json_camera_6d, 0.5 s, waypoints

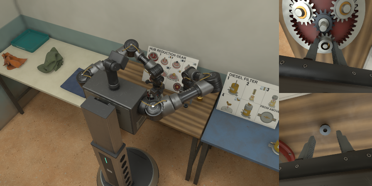R 352 60 1924, 6 66 75, 90 29 -33, 54. L 136 35 1947, 6 66 75, 71 -55 44, 33. Base. Camera 1565, -6 -66 -75
{"right": {"position": [0.352, 0.060, 1.924], "rotation": [0.433, -0.697, 0.572, 0.899, 0.288, -0.330], "gripper": 0.054}, "left": {"position": [0.136, 0.035, 1.947], "rotation": [-0.704, -0.502, 0.502, 0.708, -0.554, 0.438], "gripper": 0.033}, "base": [0.000, 0.000, 0.000]}

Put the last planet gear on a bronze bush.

{"right": {"position": [0.352, 0.060, 1.924], "rotation": [0.433, -0.697, 0.572, 0.899, 0.288, -0.330], "gripper": 0.054}, "left": {"position": [0.137, 0.043, 1.956], "rotation": [-0.704, -0.502, 0.502, 0.708, -0.555, 0.438], "gripper": 0.044}, "base": [0.000, 0.000, 0.000]}
